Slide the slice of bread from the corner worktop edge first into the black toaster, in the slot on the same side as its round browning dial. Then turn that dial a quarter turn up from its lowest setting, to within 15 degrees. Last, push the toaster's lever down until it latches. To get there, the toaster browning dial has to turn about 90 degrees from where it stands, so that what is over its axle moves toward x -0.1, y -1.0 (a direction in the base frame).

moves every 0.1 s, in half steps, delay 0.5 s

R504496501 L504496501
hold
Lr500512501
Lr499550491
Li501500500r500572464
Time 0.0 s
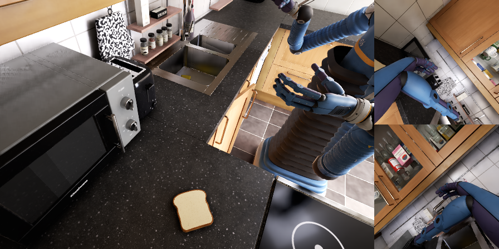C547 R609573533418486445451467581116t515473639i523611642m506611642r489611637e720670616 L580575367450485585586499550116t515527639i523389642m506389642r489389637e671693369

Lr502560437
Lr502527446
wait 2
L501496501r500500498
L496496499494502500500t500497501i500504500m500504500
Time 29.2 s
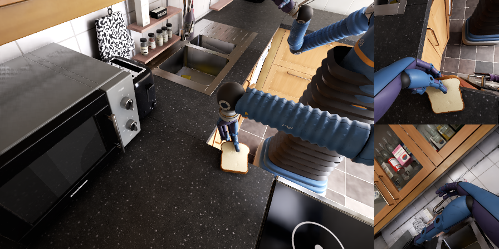C547 R609573533418486445451467581116t515473639i523611642m506611642r489611637e721670616 L554652363537583458521449416012t515471644i523445642m506445642r491468566e643584307

L473458510525478498500
L466456516518474502500
L461454526514470506500
L457452536510466510500
L453448540505464511500
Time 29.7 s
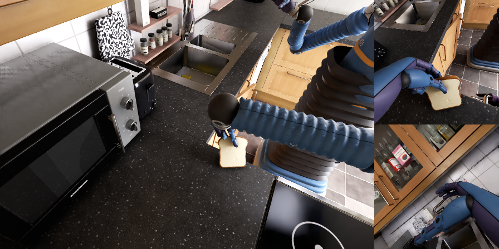C547 R609573533418486445451467581116t515473639i523611642m506611642r489611637e721670616 L550644362548587487530470409011t515471644i523445642m506445642r491468566e643583306

L450448543505464511500e490496504
L448450545505464511500e490494504
L450448543504462513500
L450450543504462513500
L451450545505464514500
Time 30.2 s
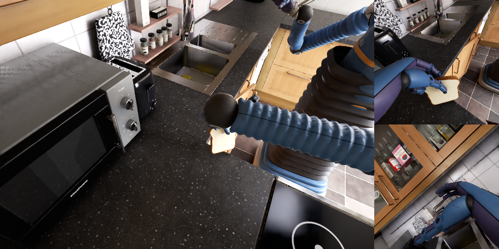C547 R609573533418486445451467581116t515473639i523611642m506611642r489611637e721670616 L538632370544588515555487417011t515471644i523445642m506445642r491468566e643583307

L451448545505464514500
L451448545504462513500
L451450545504462513500
L451450547504464513500
L451448547503464514500
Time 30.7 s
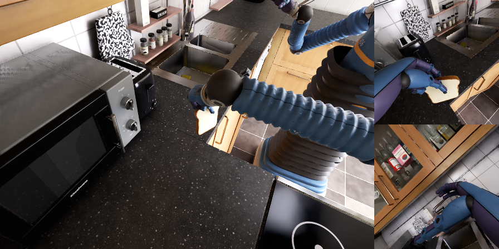C547 R609573533418486445451467581116t515473639i523611642m506611642r489611637e721670616 L523620382527591531580497440011t515471644i523445642m506445642r491468566e640582308

L451450547503462514500
L453450546505462514500
L453450546505462514500
L453452549504464513500
L451452550504464513500
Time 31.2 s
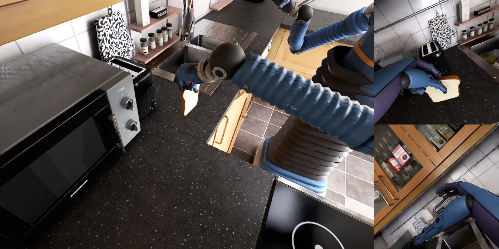C547 R609573533418486445451467581116t515473639i523611642m506611642r489611637e721670616 L510609393508591540594507466011t515471644i523445642m506445642r491468566e636583311

L451456547504462513500e448506545
L453460546504462513500e450506546
L454466545503462511500e447508552
L454476542503462511500
L453484538501462513500
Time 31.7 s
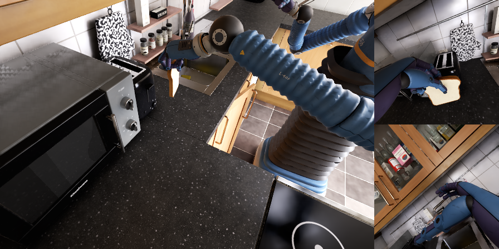C547 R609573533418486445451467581116t515473639i523611642m506611642r489611637e721670616 L495597405483589542598519500011t515471644i523445642m506445642r491468566e627585318

L453492535501462513500
L453496535503462511500
L454498536501462510500
L454500536501462510500
L454500536501462510500e446510585
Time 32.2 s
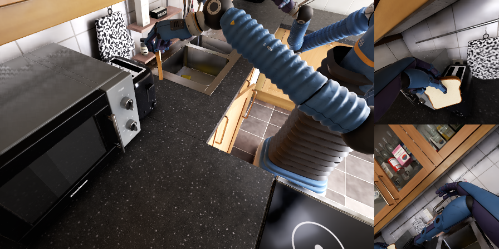C547 R609573533418486445451467581116t515473639i523611642m506611642r489611637e720670616 L479587417459584535589529536011t515471644i523445642m506445642r491468566e612587333

L453500535501462510500e448506590
L453498535500460511500e449504597
L453500535500462511500e450508604
L454498533501464510500e456502604
L463496528503468509500
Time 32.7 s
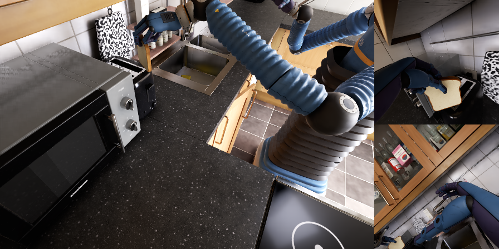C547 R609573533418486445451467581116t515473639i523611642m506611642r489611637e720670616 L466586425443579522571535561011t515471644i523445642m506445642r491468566e601590348

L473496521501474507500
L481498515500482506500
L490498510499490504500
R503496500 L497496506
L501496501500498500500
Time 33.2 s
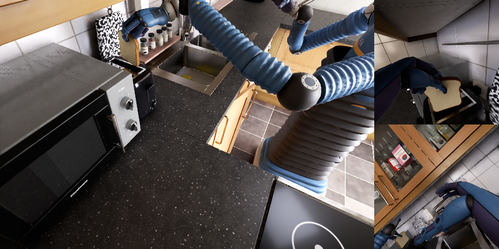C547 R609573533418486445451467581116t515473639i523611642m506611642r489611637e720670616 L452586433431573502543538582011t515471644i523445642m506445642r491468566e589591372

hold
hold
hold
L504494501
hold
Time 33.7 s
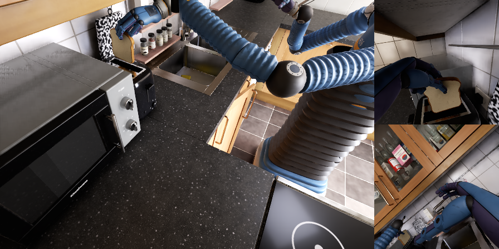C547 R609573533418486445451467581116t515473639i523611642m506611642r489611637e720670616 L446586436429570493530539587011t515471644i523445642m506445642r491468566e584590384

hold
hold
hold
hold
hold
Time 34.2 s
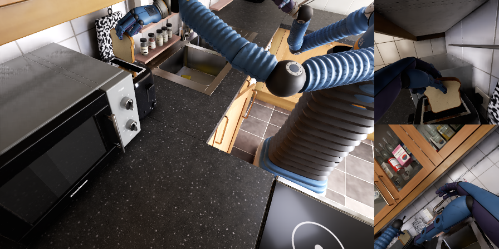C547 R609573533418486445451467581116t515473639i523611642m506611642r489611637e720670616 L446587436429570493529539587011t515471644i523445642m506445642r491468566e584590384

hold
L503498500499500496500
L504504499497498491500
L504510499497498491500
L506516497499498493500
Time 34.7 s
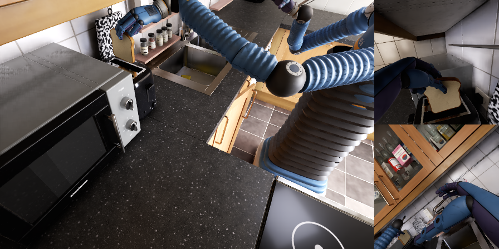C547 R609573533418486445451467581116t515473639i523611642m506611642r489611637e720670616 L446587436429570493529539587011t515471644i523445642m506445642r491468566e584590384

L504520499
L504522499
L503526500e500510503
L504532501
L504534501
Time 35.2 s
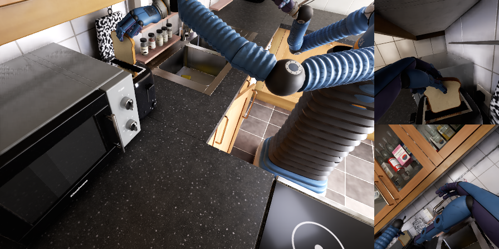C547 R609573533418486445451467581116t515473639i523611642m506611642r489611637e720670616 L447588435432573491530539587011t515471644i523445642m506445642r491468566e584590385

L504538501
L503536500
L503536500
L503526500
L504518501
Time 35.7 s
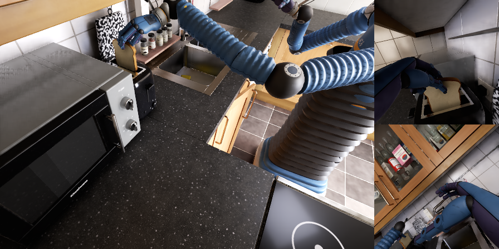C547 R609573533418486445451467581116t515473639i523611642m506611642r489611637e720670616 L447596435433574491531539587011t515471644i523445642m506445642r491468566e584593385

L504512501
L504506501
hold
hold
hold
